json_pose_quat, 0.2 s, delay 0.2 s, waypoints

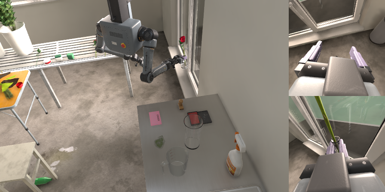R 421 -380 804, 93 -25 -26, -26 -97 0, 17. L 337 -13 652, 45 -64 -62, -89 -34 -29, 94. Base. Camera -1350 -1157 2153, 57 44 -69, 52 -85 -11
{"right": {"position": [0.421, -0.380, 0.804], "rotation": [0.079, 0.787, -0.104, 0.603], "gripper": 0.017}, "left": {"position": [0.337, -0.013, 0.652], "rotation": [0.124, 0.704, -0.561, 0.416], "gripper": 0.094}, "base": [0.000, 0.000, 0.000]}

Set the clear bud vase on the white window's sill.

{"right": {"position": [0.421, -0.380, 0.790], "gripper": 0.011}, "left": {"position": [0.337, -0.013, 0.638]}}
